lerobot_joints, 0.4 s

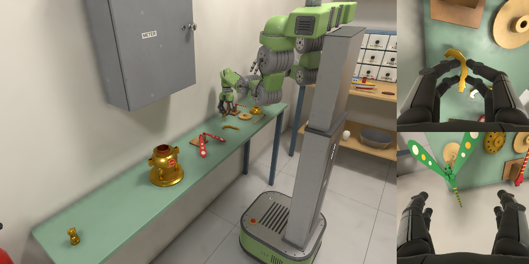R joints 36 -11 87 51 69 -150 -51, 472 -450 265, 25 -4 -97, 17 99 0, 126, tips 18 -74 147, 18 74 147, -18 74 147, -18 -74 147. L joints -34 12 62 16 35 -109 79, 507 -88 56, 0 1 -100, -98 -18 0, 9, tips 19 13 145, 18 -12 144, -18 -13 145, -18 12 145. Torso joints 718. Base. Camera -353 1184 788, 57 -65 -50, -77 -64 -4
{"right_j1.pos": 36.4, "right_j2.pos": -11.4, "right_j3.pos": 87.4, "right_j4.pos": 51.2, "right_j5.pos": 69.0, "right_j6.pos": -149.9, "right_j7.pos": -51.2, "right_grip.pos": 100, "right_thumb_x.pos": 18.4, "right_thumb_y.pos": -73.9, "right_thumb_z.pos": 146.6, "right_index_x.pos": 18.4, "right_index_y.pos": 73.7, "right_index_z.pos": 146.7, "right_middle_x.pos": -18.4, "right_middle_y.pos": 73.7, "right_middle_z.pos": 146.7, "right_ring_x.pos": -18.4, "right_ring_y.pos": -73.8, "right_ring_z.pos": 146.7, "left_j1.pos": -33.9, "left_j2.pos": 12.1, "left_j3.pos": 61.6, "left_j4.pos": 15.9, "left_j5.pos": 34.7, "left_j6.pos": -108.8, "left_j7.pos": 79.2, "left_grip.pos": 7, "left_thumb_x.pos": 18.8, "left_thumb_y.pos": 12.5, "left_thumb_z.pos": 144.5, "left_index_x.pos": 18.4, "left_index_y.pos": -12.1, "left_index_z.pos": 144.3, "left_middle_x.pos": -18.4, "left_middle_y.pos": -12.8, "left_middle_z.pos": 144.7, "left_ring_x.pos": -18.4, "left_ring_y.pos": 12.1, "left_ring_z.pos": 144.6, "t1.pos": 718.3, "forward.pos": 0.0, "left.pos": 0.0, "turn_left.pos": 0.0}

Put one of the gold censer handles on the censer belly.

{"right_j1.pos": 36.4, "right_j2.pos": -11.1, "right_j3.pos": 86.8, "right_j4.pos": 51.4, "right_j5.pos": 68.7, "right_j6.pos": -149.6, "right_j7.pos": -51.5, "right_grip.pos": 100, "right_thumb_x.pos": 18.4, "right_thumb_y.pos": -73.8, "right_thumb_z.pos": 146.7, "right_index_x.pos": 18.4, "right_index_y.pos": 73.6, "right_index_z.pos": 146.7, "right_middle_x.pos": -18.4, "right_middle_y.pos": 73.6, "right_middle_z.pos": 146.7, "right_ring_x.pos": -18.4, "right_ring_y.pos": -73.6, "right_ring_z.pos": 146.7, "left_j1.pos": -36.8, "left_j2.pos": -0.8, "left_j3.pos": 81.7, "left_j4.pos": 18.0, "left_j5.pos": 42.1, "left_j6.pos": -122.6, "left_j7.pos": 89.5, "left_grip.pos": 0, "left_thumb_x.pos": 18.5, "left_thumb_y.pos": -9.9, "left_thumb_z.pos": 132.0, "left_index_x.pos": 18.4, "left_index_y.pos": 19.0, "left_index_z.pos": 126.3, "left_middle_x.pos": -18.4, "left_middle_y.pos": 21.3, "left_middle_z.pos": 123.8, "left_ring_x.pos": -18.4, "left_ring_y.pos": -20.4, "left_ring_z.pos": 124.8, "t1.pos": 719.7, "forward.pos": 0.0, "left.pos": -0.1, "turn_left.pos": 0.0}
